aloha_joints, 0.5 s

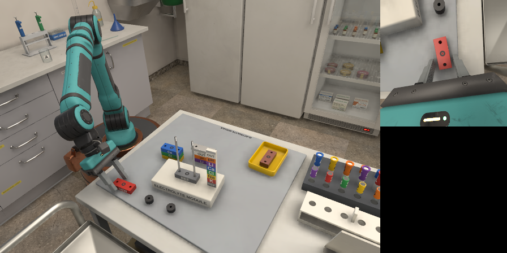R joints 19 13 94 26 58 116, 829 -183 29, 40 26 -88, 54 -84 0, 44. Camera 1478 -254 649, -72 38 -58, 50 86 -7
[0.340, 0.232, 1.637, 0.460, 1.004, 2.032, 0.40]

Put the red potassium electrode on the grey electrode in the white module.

[0.339, 0.227, 1.620, 0.455, 1.025, 2.044, 0.00]
